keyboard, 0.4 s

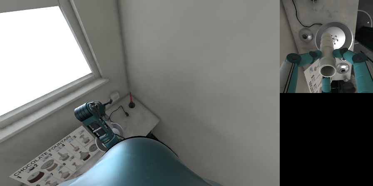R -251 602 264, 0 100 1, 17 1 -99, 29, tips 0 -21 152, 21 12 152, -20 12 151. Base. Head 0 51. Camera 976, 0 78 63, 100 0 0

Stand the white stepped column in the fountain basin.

> d2 f19 s45 q9 x15
